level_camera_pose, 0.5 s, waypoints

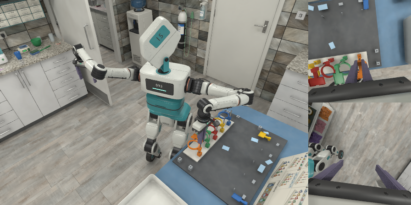R -562 846 1330, 0 100 0, -91 0 41, 128. L 227 918 742, 3 100 -4, -71 -1 -71, 14. Base. Camera 1079, -3 64 77, 100 5 0
R360711582500600500409500541128 L557729436503600496429499429014 B500500500

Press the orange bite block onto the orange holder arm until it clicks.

L557728436502600498429500429000
